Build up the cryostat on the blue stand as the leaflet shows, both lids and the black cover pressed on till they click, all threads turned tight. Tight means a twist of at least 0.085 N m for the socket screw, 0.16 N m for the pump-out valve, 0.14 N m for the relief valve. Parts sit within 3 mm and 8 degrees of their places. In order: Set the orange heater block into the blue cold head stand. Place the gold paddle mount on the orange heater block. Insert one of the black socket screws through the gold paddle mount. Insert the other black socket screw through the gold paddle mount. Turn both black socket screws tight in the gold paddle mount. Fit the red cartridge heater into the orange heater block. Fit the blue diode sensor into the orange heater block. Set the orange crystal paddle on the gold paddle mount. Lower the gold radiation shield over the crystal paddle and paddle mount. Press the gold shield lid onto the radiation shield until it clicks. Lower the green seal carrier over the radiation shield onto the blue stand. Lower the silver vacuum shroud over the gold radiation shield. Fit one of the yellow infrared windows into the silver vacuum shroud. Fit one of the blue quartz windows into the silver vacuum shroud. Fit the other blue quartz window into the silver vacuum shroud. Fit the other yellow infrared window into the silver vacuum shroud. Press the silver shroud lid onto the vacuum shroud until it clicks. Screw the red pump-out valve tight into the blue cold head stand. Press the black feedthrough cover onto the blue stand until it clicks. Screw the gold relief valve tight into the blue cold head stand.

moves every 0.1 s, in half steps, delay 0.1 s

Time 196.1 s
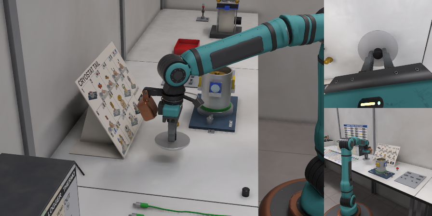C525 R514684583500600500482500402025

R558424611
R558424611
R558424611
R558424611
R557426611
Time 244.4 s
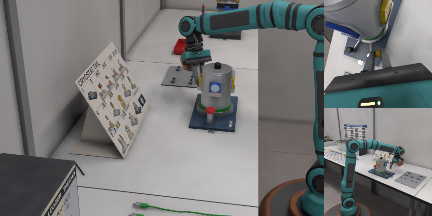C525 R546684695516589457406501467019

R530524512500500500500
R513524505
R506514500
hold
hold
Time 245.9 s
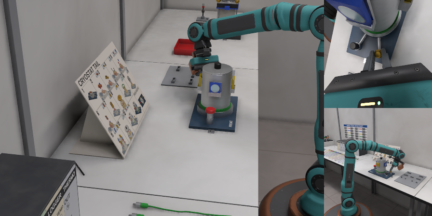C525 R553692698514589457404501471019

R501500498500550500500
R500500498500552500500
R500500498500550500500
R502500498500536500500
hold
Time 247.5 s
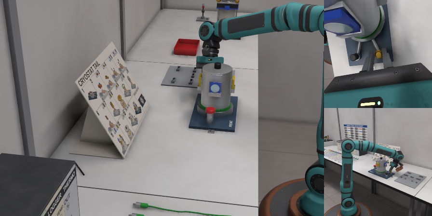C525 R553692699495589454401500511023

R496496517
R491496493502500500500
R488498469
R493498455
R497498452
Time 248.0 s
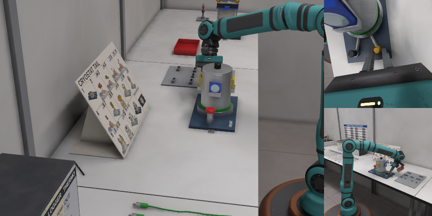C525 R552692700495589455401500511023

R501498460
R508498481
R513498505
R513496529
R511496543
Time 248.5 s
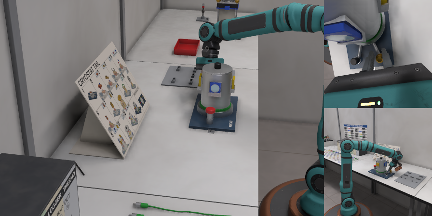C525 R552692695495589455401500511023

R509496545
R504498538
R496498517
R491498493
R488498469
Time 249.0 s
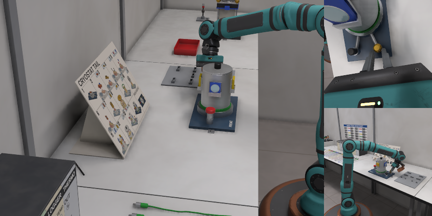C525 R553692702495589455401500511022

R493498455
R497498452
R502498460
R508496481
R513498505
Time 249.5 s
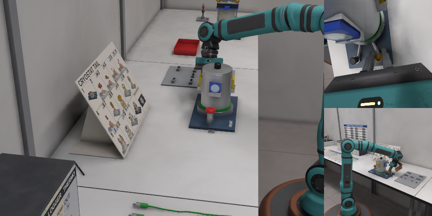C525 R552692695495589455401500511022

R513496529
R511498543
R509498545
R504498538
R496498517
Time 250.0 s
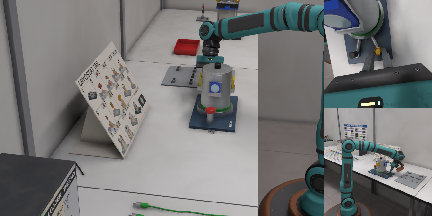C525 R553692701494589455401499511022

R491496493
R488498467
R493498453
R497498452
R502498460
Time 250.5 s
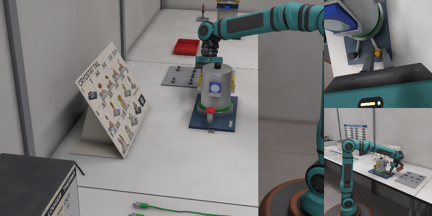C525 R552692698495589455401500511023

R508498483
R513498505
R513496529
R511496543
R509496547
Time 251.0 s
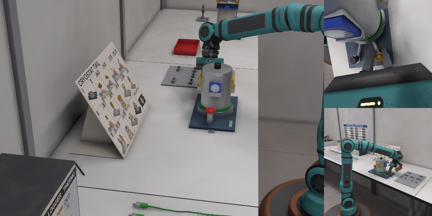C525 R553693697495589455401500511023

R504498538
R498498516
R491498493
R488498467
R493498453
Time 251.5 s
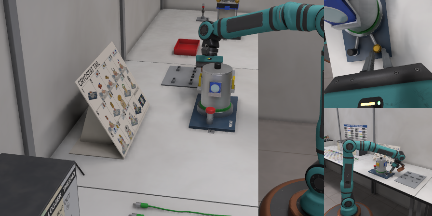C525 R552693702495589455401500511023

R497498452
R501496460
R508498483
R513498505
R513498529
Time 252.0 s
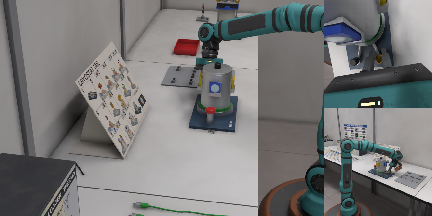C525 R552693694495589455401500511022

R511496543
R508496539
R503498526
hold
R500498504
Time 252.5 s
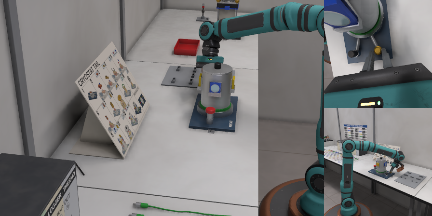C525 R553693701494589455401500511022

hold
hold
hold
R498496496
R493496493
R491498477
